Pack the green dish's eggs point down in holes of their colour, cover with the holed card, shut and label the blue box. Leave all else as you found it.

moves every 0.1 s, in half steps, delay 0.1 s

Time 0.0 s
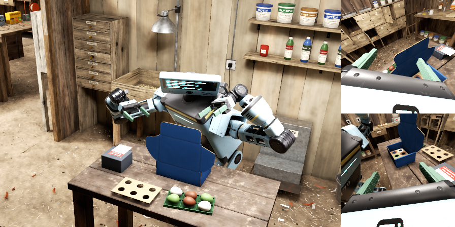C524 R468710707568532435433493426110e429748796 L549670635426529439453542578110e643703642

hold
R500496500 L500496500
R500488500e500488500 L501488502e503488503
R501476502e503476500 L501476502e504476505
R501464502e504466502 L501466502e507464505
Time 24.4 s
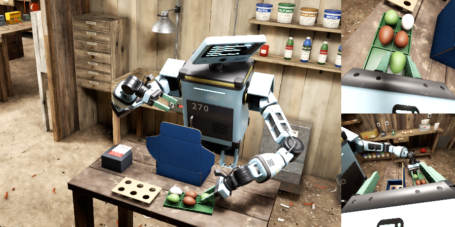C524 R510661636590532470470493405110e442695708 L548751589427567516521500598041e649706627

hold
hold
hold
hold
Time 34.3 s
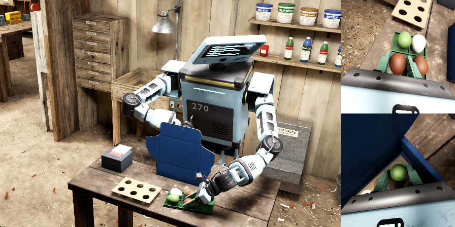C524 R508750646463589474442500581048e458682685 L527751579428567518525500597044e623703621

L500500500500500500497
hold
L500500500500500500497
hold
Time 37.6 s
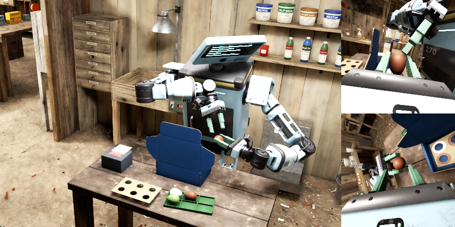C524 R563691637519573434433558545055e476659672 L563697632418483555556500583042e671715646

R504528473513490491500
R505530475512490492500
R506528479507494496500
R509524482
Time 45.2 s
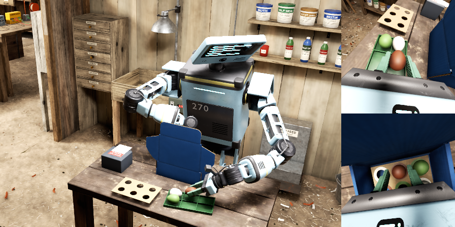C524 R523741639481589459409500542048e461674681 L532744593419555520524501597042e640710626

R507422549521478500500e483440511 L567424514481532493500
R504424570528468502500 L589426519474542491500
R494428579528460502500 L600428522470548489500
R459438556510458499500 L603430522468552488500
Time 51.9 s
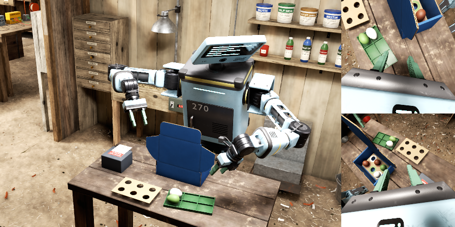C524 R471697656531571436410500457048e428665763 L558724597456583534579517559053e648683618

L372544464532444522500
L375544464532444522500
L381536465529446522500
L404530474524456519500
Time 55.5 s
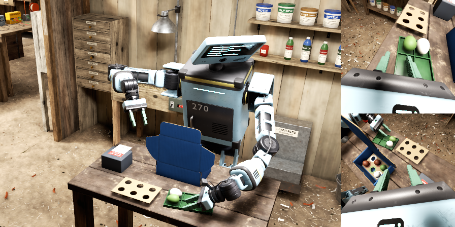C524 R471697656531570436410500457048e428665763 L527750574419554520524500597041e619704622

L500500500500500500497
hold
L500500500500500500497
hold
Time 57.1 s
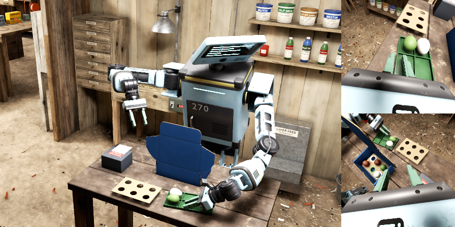C524 R471697656531570436410500457048e428665763 L527750574419554520524500597017e619704622

L500500500500500500497
hold
L500500500500500500497
hold
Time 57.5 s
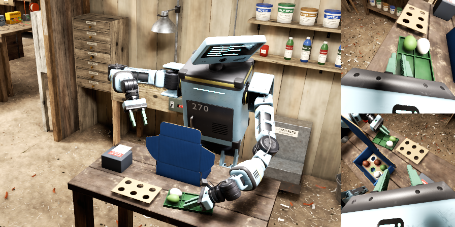C524 R471697656531570436410500457048e428665763 L527750574419554520524500597011e619704622

L500500500500500500497
hold
L500498500500500500540
L498490504500500500540
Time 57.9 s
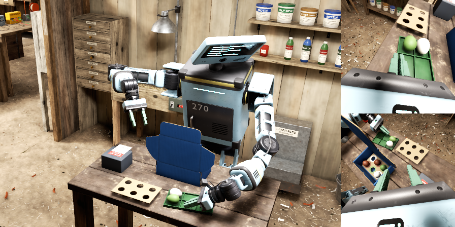C524 R471697656531570436410500457048e428665763 L527750574419554520524500597005e619704622

L494480508500500500540
L488468513500500500526
L484460519
L480464525
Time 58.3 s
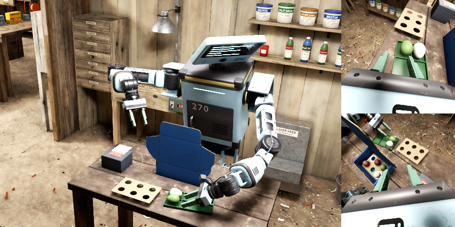C524 R471697656531570436410500457048e428665763 L525745576418554520524500597052e621703621

L476474528
L475480526
L477482525500498500500
L483488520
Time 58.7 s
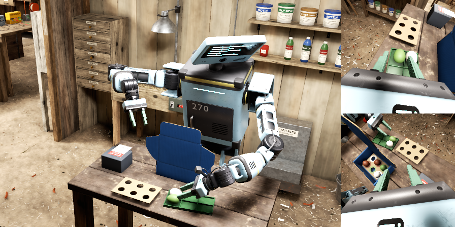C524 R471697656531570436410500457048e428665763 L520740582419555520523500597052e623701620

L489492512
hold
hold
L498502501501500502496
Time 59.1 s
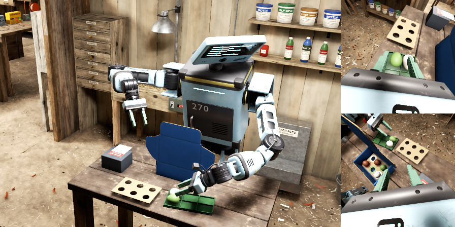C524 R471697656531570436410500457048e428665763 L518738584418555519523500597052e624701620

L490508501
L482514500500502500500
L475522498
L473526496
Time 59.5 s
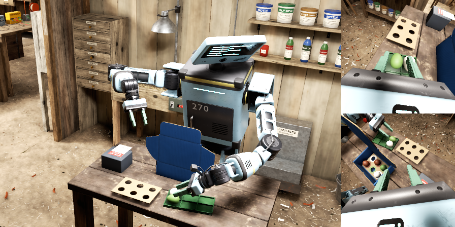C524 R471697656531571436410500457048e428665763 L515740584418554520524500597048e621701620

L480522496
L489514491
L495508488
L497506490
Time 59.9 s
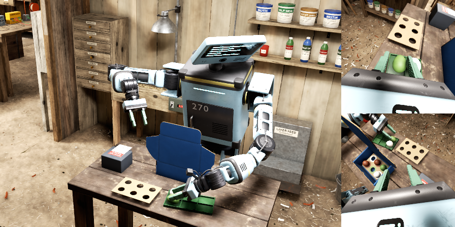C524 R471697656531571436410500457048e428665763 L512744582418554520524500597048e614703622

L499508496
L500514500
L503520500
L504526502
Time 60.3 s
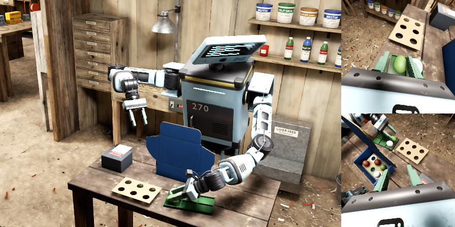C524 R471697657531570436410500457048e428665764 L511745582418553520524499597048e612703622

L504532502
L504536499
L505536493496500495500
L499510496
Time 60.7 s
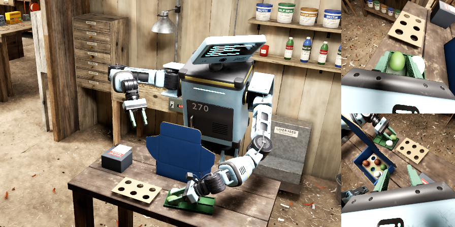C524 R471697656531571436410500457048e428665763 L512750583418554521524499597048e612704623

L500498500
L501502502499500498497
hold
L500502500500500500497
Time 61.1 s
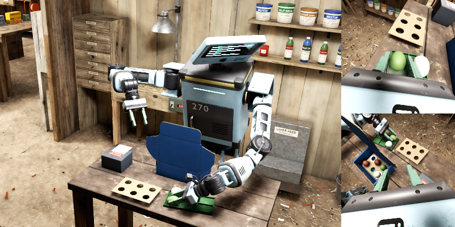C524 R471697656531570436410500457048e428665763 L512750582419554520524500597045e611705623

L500502500500500500497
L500502500500500500497
L498500501500500500497
hold
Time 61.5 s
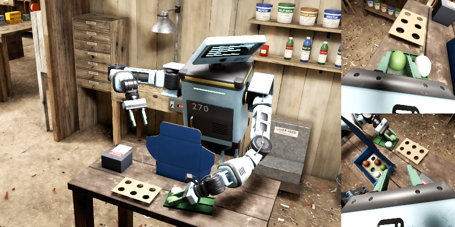C524 R471697656531570436410500457048e428665763 L512750582419554520524500597042e611705623

L500500500500500500497
hold
L502500499500500500497
L500500500
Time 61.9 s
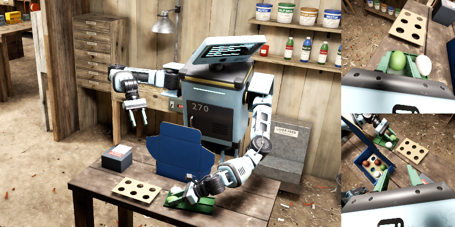C524 R471697656531570436410500457048e428665763 L511750582419554520524500597041e611705623

hold
hold
hold
hold
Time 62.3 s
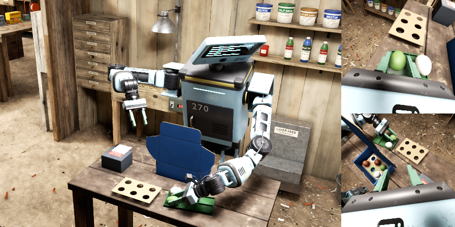C524 R471697656531570436410500457048e428665763 L511750582419554520524500597041e611705623

L500490500
L501478502
L506454500500502500500
L517440504497506500500
L544440512492518497500
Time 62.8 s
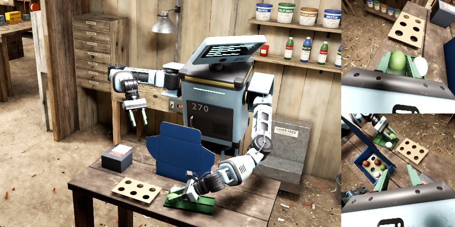C524 R471697656531570436410500457048e428665763 L512745582419554521525500597041e613703622

L575454520486532493500
L601466527481544493500
L618472531478550490500e575466489
L625476533478552490500e576464493
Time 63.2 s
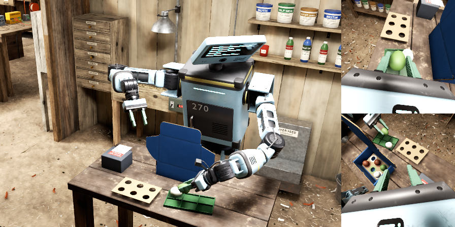C524 R471697656531570436410500457048e428665764 L526735586426560531544508589041e626697619

L625474533477554491500
L627476531475556490500
L624474531477554488500
L612474542474550482500
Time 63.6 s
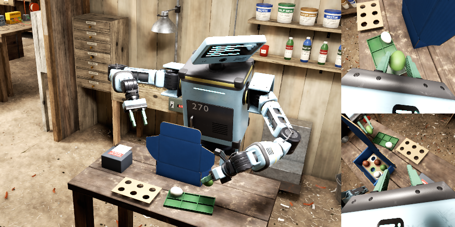C524 R471697656531570436410500457048e428665764 L553729593446572544575518564041e642690618

L593472557469546473500
L566468575465540465500
L542468590458536460500
L515474592455532462500
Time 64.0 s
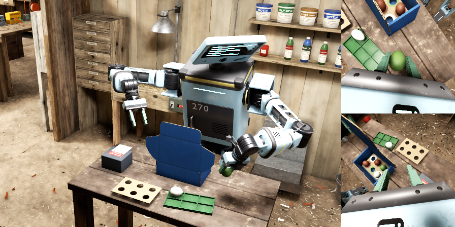C524 R471697656531570436410500457048e428665764 L572723605475589539594512532041e654681619

L490484590454530471500e462464483
L455500583456530485500
L428516572457532499500
L412524570461534507500
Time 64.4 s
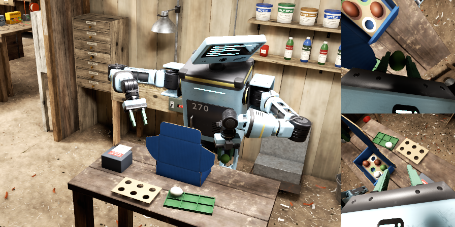C524 R471697656531570436410500457048e428665764 L570720624500600508600499508041e647675616

L406524569462532508500
L408524568461530510500
L410522567461530510500
L410522567462532508500
